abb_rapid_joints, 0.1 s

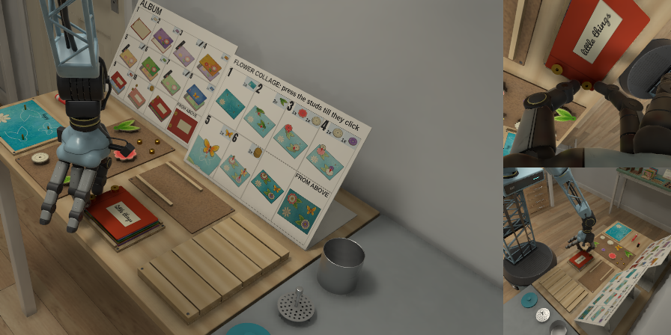R joints 16 62 27 103 -54 30 -154, 693 47 872, -1 -1 -100, -93 -36 2, 24, tips 0 -25 176, 30 124 157, 0 23 178, -30 124 157. Torso joints 701. Base. Camera 110 -757 1666, 67 45 -59, 61 -79 10
MoveAbsJ [16.3,62.3,26.7,102.8,-54.2,29.9,-153.6], vmax, fine, tool0;
g_MoveTo 24.1;
Set_thumb [0.0,-24.8,176.0];
Set_index [30.3,124.4,157.2];
Set_middle [0.0,22.6,177.9];
Set_ring [-30.3,124.4,156.8];
Set_torso [701.3];
Set_base [0.0,0.0,0.0];

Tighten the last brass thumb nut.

MoveAbsJ [16.3,62.3,26.6,102.8,-54.2,29.9,-153.5], vmax, fine, tool0;
g_MoveTo 16.6;
Set_thumb [0.0,-20.3,176.0];
Set_index [30.3,124.6,157.6];
Set_middle [0.0,18.1,177.9];
Set_ring [-30.3,124.5,156.7];
Set_base [0.1,0.0,0.0];
